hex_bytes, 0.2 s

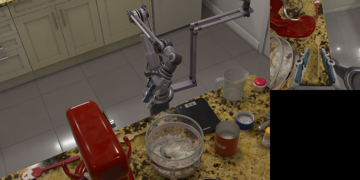R -56 1229 1163, -56 75 -34, -34 17 93, 38. Camera 2345, -7 70 71, 100 9 0

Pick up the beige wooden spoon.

73A855A16783821785A4D
